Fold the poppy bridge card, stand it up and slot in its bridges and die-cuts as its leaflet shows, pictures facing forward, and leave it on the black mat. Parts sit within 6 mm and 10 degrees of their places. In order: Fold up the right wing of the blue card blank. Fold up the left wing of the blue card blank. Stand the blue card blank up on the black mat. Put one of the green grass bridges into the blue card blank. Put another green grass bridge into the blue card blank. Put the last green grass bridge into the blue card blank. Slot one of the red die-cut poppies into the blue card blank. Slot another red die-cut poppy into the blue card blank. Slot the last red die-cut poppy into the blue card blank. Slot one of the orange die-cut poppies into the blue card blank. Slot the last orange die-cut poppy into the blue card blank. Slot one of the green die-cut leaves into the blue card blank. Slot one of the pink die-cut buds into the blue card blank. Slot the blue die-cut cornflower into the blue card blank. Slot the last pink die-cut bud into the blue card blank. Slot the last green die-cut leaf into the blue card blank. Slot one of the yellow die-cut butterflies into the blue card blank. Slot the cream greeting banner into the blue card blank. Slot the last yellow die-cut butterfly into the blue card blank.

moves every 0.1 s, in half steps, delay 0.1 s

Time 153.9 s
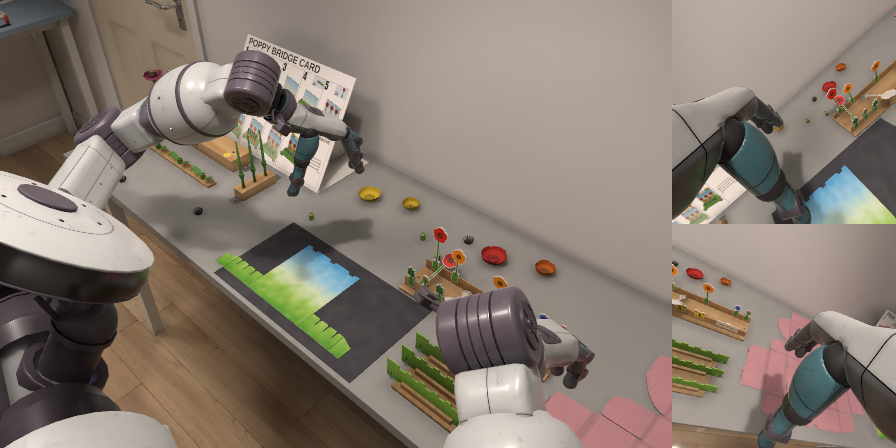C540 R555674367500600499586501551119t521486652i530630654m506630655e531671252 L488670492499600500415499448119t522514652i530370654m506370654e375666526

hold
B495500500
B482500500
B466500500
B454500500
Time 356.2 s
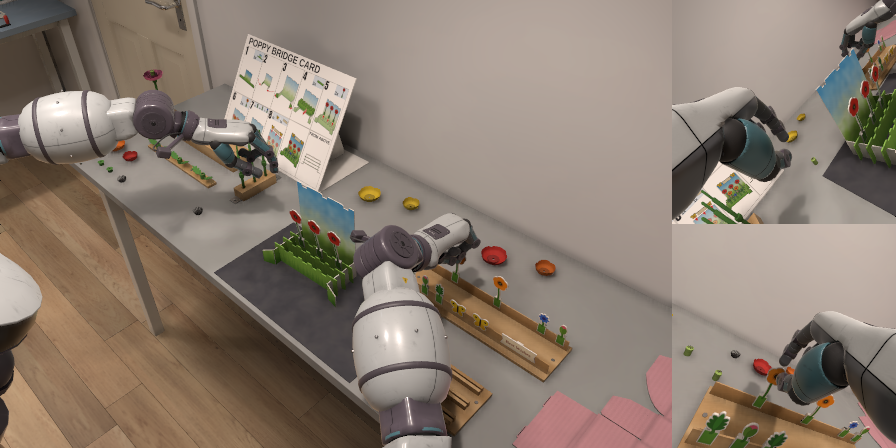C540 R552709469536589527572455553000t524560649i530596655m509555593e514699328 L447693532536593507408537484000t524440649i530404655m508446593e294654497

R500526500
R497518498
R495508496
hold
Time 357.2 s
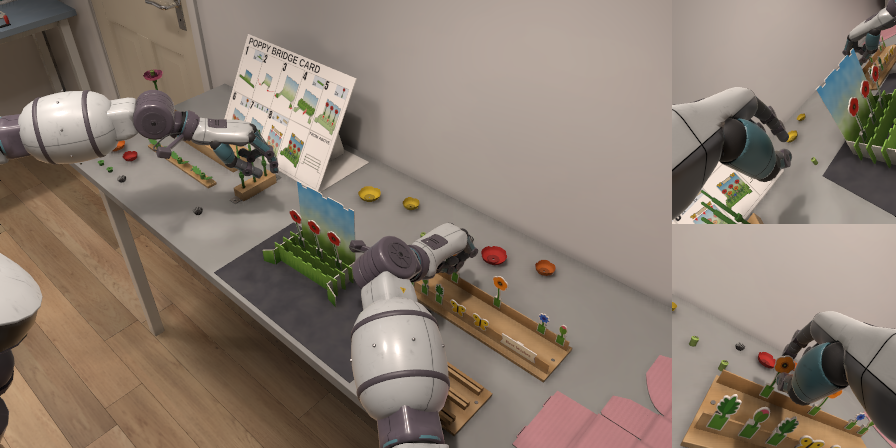C540 R552714468537589527572455553000t524562648i530595655m509555593e513701326 L448693532536593507408537484000t524440649i530404655m508446593e294654497

Rt502510494i500497501
Rt502508495i500496500
Rt502509495i499495500
Rt502508495i499494499
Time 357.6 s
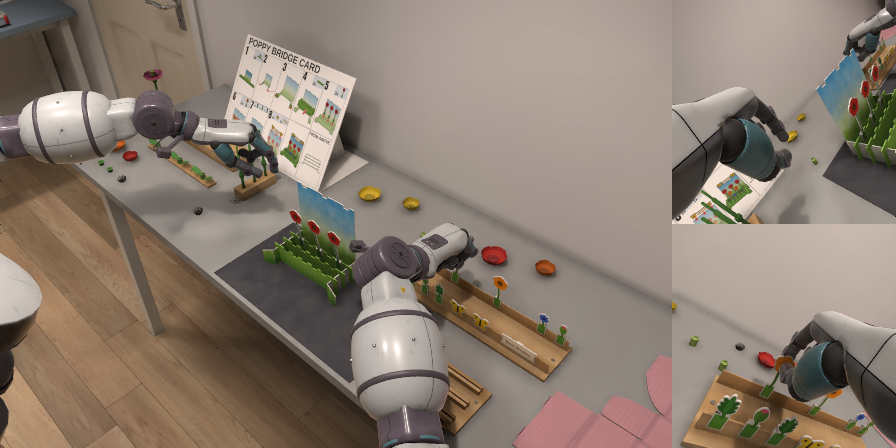C540 R552714468537589527572455553000t527574641i530592656m509555593e513701326 L448693532536593507408537484000t524440649i530404655m508446593e294654497

Rt502506496
Rt502506497
Rt501504499
hold
hold
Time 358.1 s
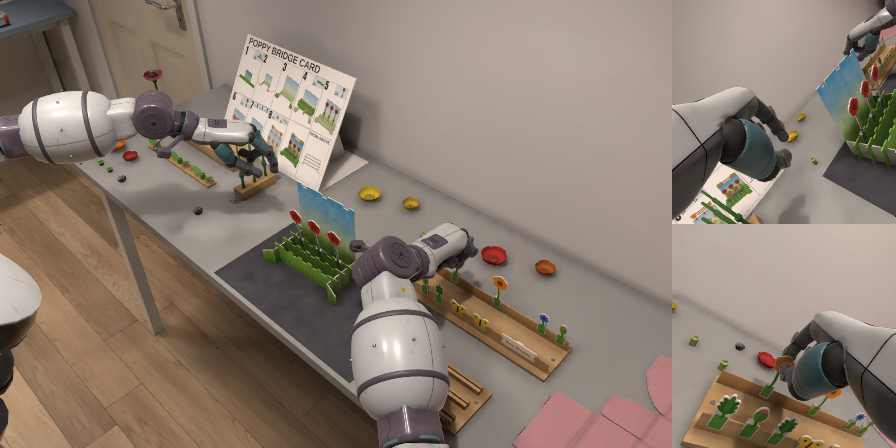C540 R552714468536589527572455553000t527574642i530591655m509555593e513701326 L447693532536593507408537484000t524440649i530404655m508446593e294654497

R502488501
R502476501
R500470500
R500472500e506482502
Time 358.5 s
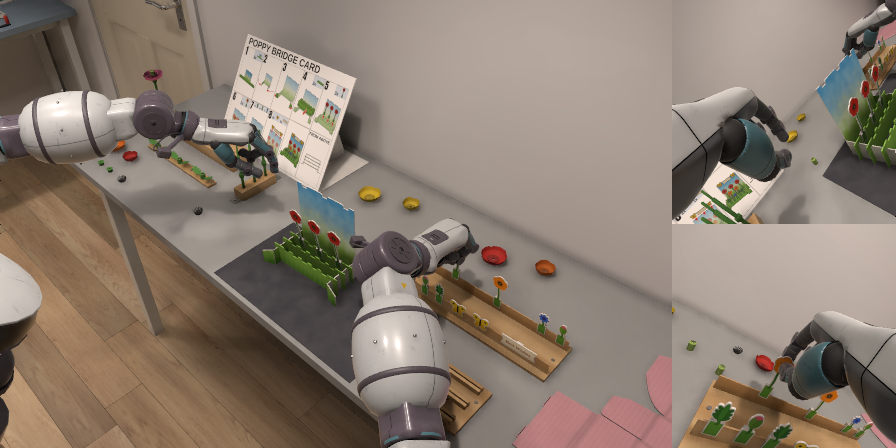C540 R552710468536589527572455553000t527574643i530591655m509555593e513700327 L448693532536593507408537484000t524440649i530404655m508446593e294654497

R500480500
Rt500502497
hold
hold
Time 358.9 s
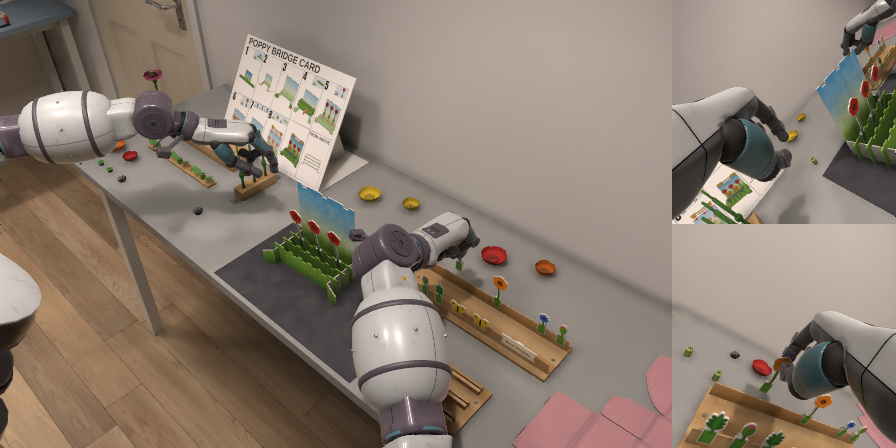C540 R552707468537589527572455553000t527575642i530590655m509555593e514698327 L447693532536593507408537484000t524440649i530404655m508446593e294654497

R468498496t500504497
R433494489499500502500t500505497
R410490487499498502500t500505498e498508499
R401486485499498502500e499502504
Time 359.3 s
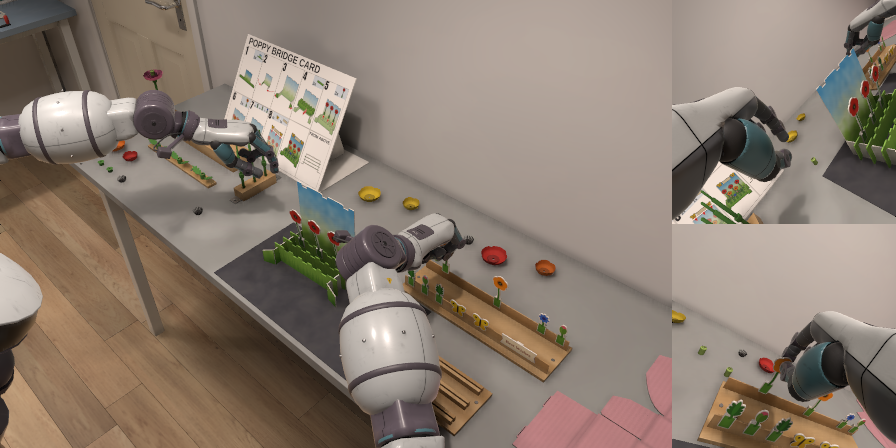C540 R542706467536589527572455553000t527575640i530589655m509555593e514699327 L448693532536593507408537484000t524440649i530404655m508446593e294654497

R396488485496498502500e496504512
R394488485e493506520
R394490485496498502500e489506524
R394490485t501501499e488506529
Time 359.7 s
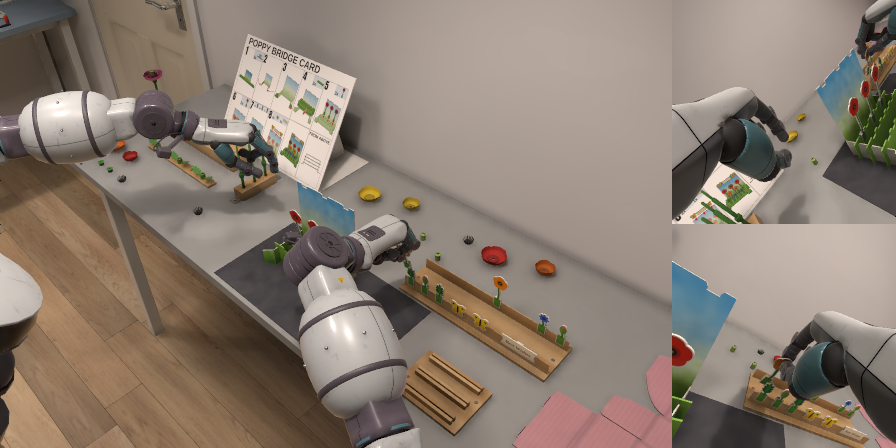C540 R520704464535590527571456554000t527576641i530591655m509555593e513701328 L448693532536593507408537484000t524440649i530404655m508446593e294655497

R394488485496500502500e489502534
R394490488495498504500e486504542
R394490498t502502499e480504553
R396492512e472502567
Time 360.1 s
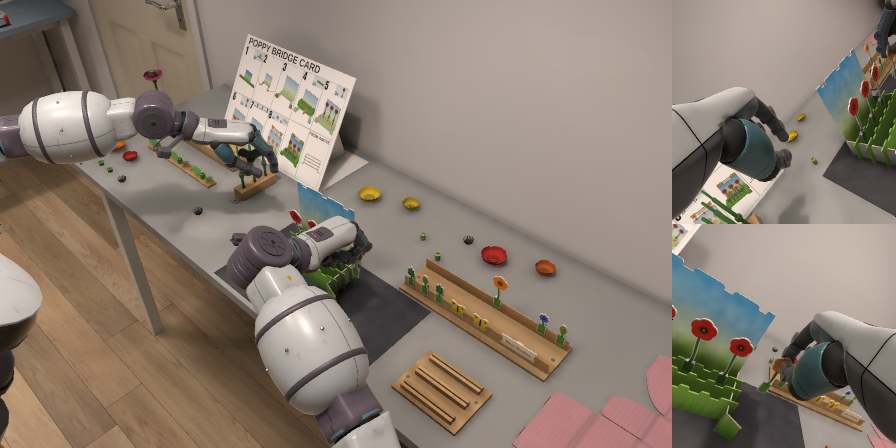C540 R497701461533591526571458556000t527575641i530590655m509555593e510702335 L448693532536593507408537484000t524440649i530404655m508446593e294655497

R402494534498500503500t502504499e466498582
R411498555e459494592
R423502572e453492592
R440506580e453490585
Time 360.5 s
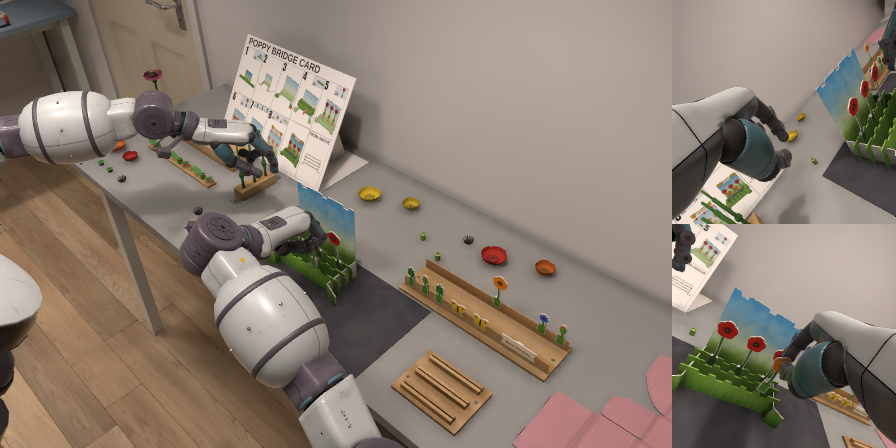C540 R475700473532591525572460557000t528576642i530590655m509555593e501702356 L448693532536593507408537484000t524440649i530404655m508446593e294654497

R468514576e462494564
R492518567e472498541
R504514541
hold
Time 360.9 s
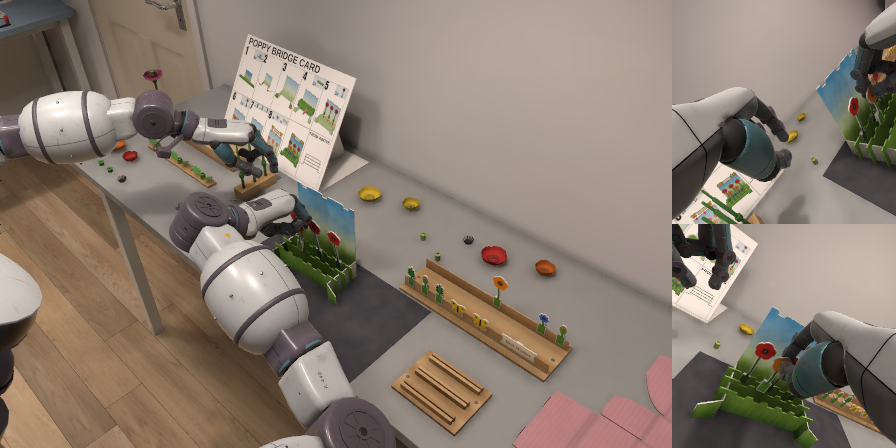C540 R471703487532592524572460557000t528576642i530590655m509555593e494701367 L448693532536593507408537484000t524440649i530404655m508446593e294654497

hold
hold
R497496498495502496500e504480508
R494492495492504494500e505464516
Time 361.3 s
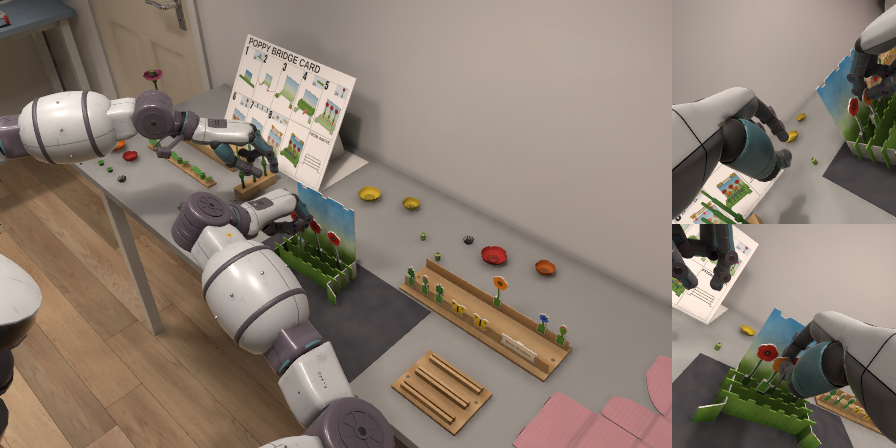C540 R471703486533592523572460557000t529576642i530590655m509555593e495699367 L448693532536593507408537484000t524440649i530404655m508446593e294654497

R494498495494504495500e506466512
R497508498e508478503
R502512501e506490499
R503514502
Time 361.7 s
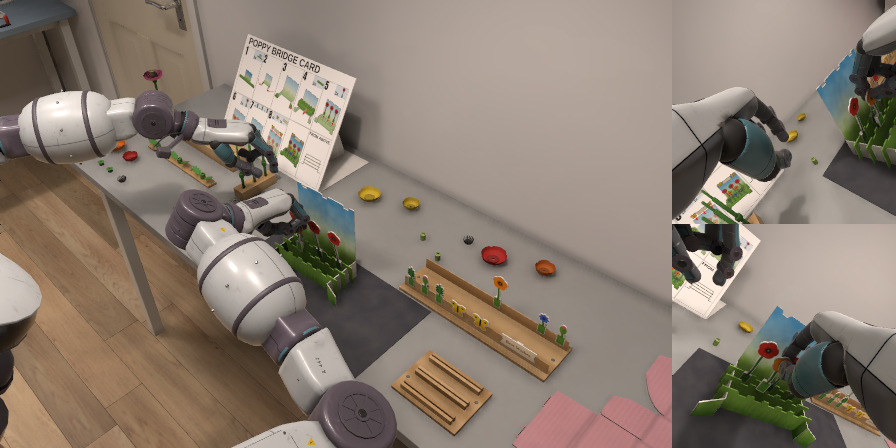C540 R470704486536591520572460557000t529576642i530590655m509555593e496695369 L447693532536593507408537484000t524440649i530404655m508446593e294654497

R506510505
R507506508
R505508506
R502514501
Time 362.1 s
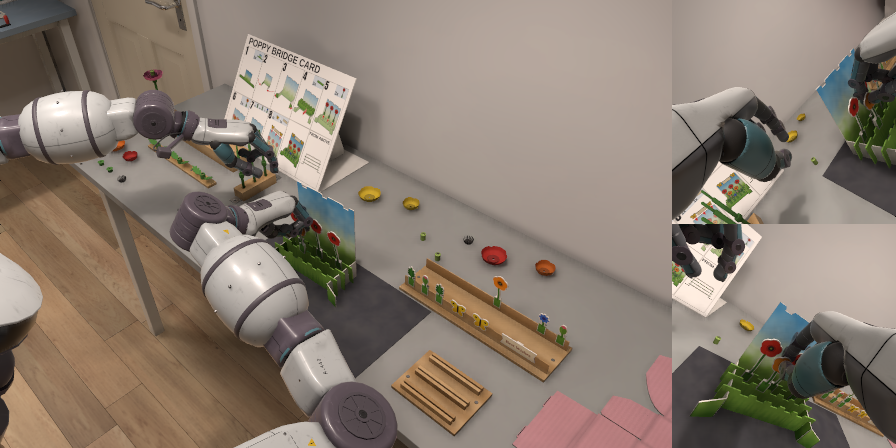C540 R471706487535591520572460557000t529576642i530590655m509555593e496695368 L448693532536593507408537484000t524440649i530404655m508446593e294655497

R498518499
R498516499
R498510499
hold
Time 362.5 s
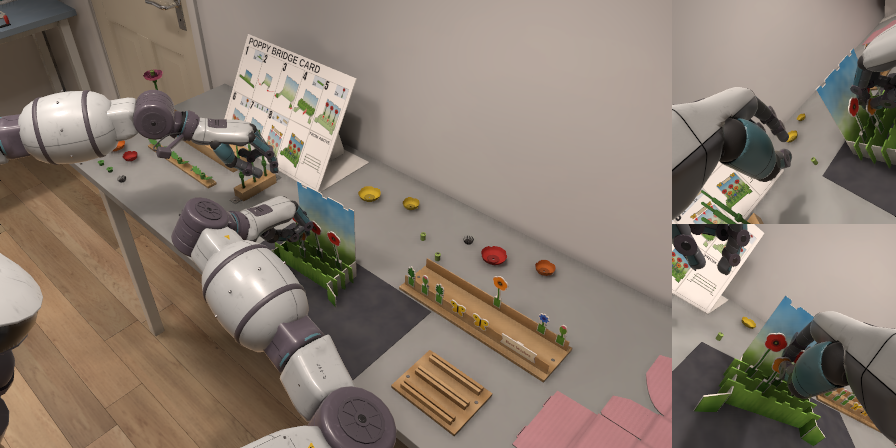C540 R471709487535591520572460557000t529576642i530590655m509555593e496697368 L448693532536593507408537484000t524440649i530404655m508446593e294655497

R500502500
hold
Rt496489506i500505500
hold
Rt495489505
Rt497490504i500503500
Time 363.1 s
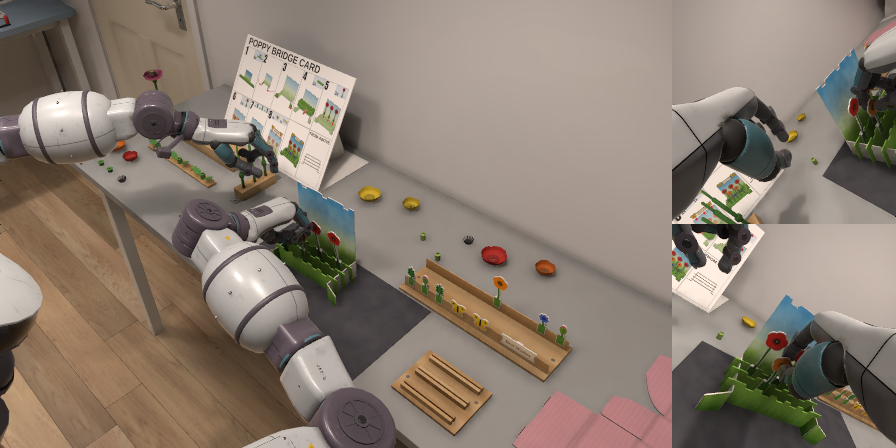C540 R471710487535591520572460557000t526569646i530594655m509555593e496697368 L448693532536593507408537484000t524440649i530404655m508446593e294655497

Rt499493502
Rt500496501i500501499
hold
hold
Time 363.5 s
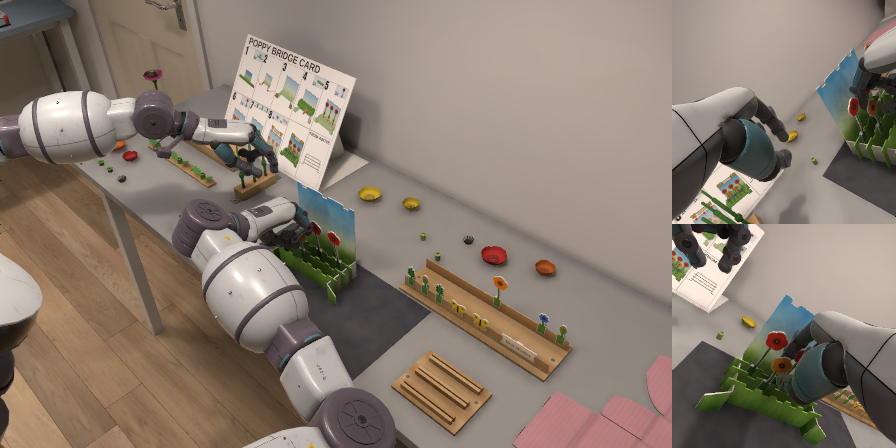C540 R471710487535591520572460557000t524560649i530596655m509555593e496697368 L448693532536593507408537484000t524440649i530404655m508446593e294655497

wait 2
R497492498
R496482495
R498470496e505482504
R498462493e506478505
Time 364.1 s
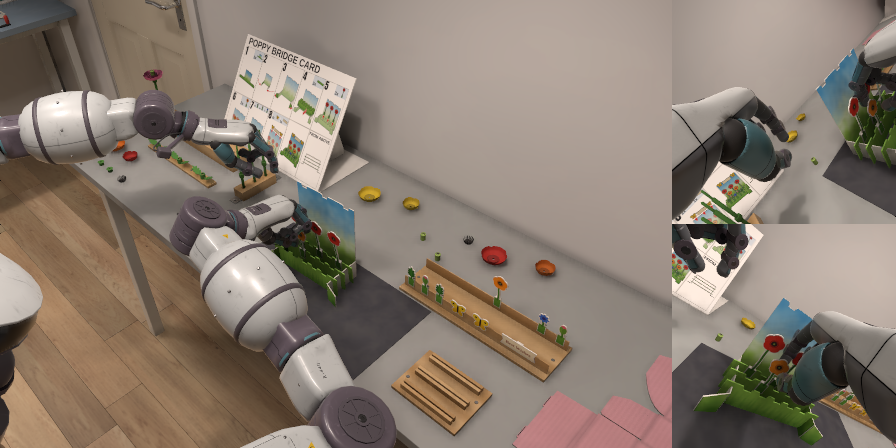C540 R471707486535591520572460557000t524560649i530596654m509555593e496697368 L448693532536593507408537484000t524440649i530404655m508446593e294655497

R490456470e511482496
R486458442503500500500e518490479
R517472428506502499500e535500451
R555490427506502499500e545510424
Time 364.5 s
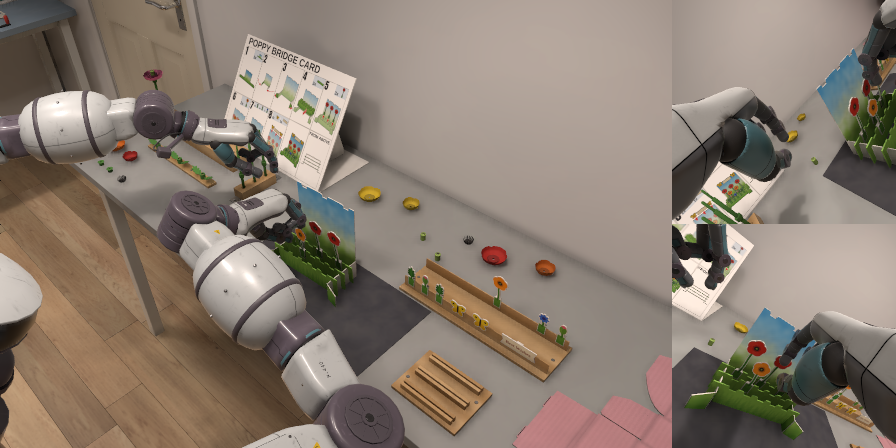C540 R469698478536591522572458556000t524560649i530596654m509555593e498693366 L447693532537593507408537484000t524440649i530404655m508446593e294654497

R579502432506502499500e549514409
R584504438506502499500e545510407
R587504448506502499500e539506409
R592502461e534502415
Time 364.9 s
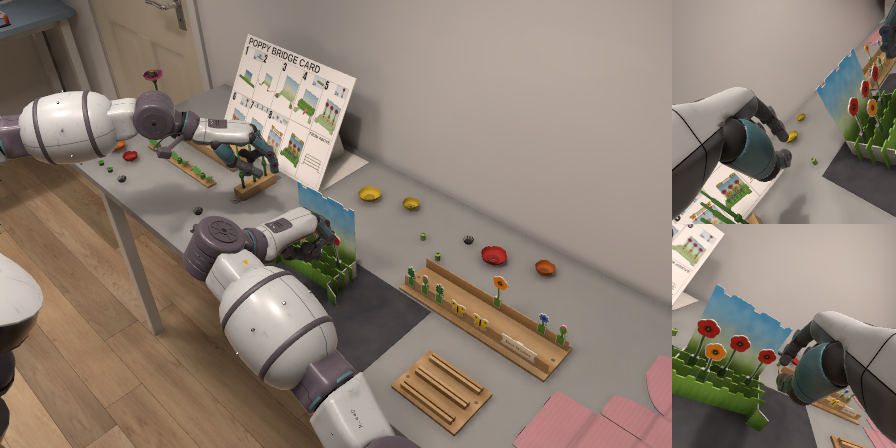C540 R488698462537589526572455553000t524560649i530596654m509555593e510696343 L448693532537593507408537484000t524440649i530404655m508446593e294654497

R598504473e529498424
R600506483e523496432
R601502489e519492442
R600504490e517494445
